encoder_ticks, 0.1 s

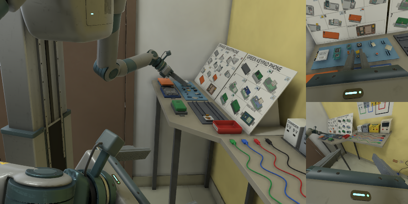R joints -25 41 20 107 -67 70 -58, 408 -354 165, 41 85 -34, 77 -52 -36, 128. L joints -17 18 68 87 63 -60 127, 302 785 48, 76 28 -59, 35 -94 0, 20. Torso joints 916. Base. Camera 478 -790 470, -21 92 -33, 97 24 4
1769,2515,2277,3261,1284,2839,1386,128,1859,2258,2819,3041,2763,1368,3496,20,916,0,0,2048

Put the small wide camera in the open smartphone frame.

1769,2515,2277,3261,1284,2839,1386,128,1860,2259,2817,3036,2766,1369,3490,20,916,0,0,2048
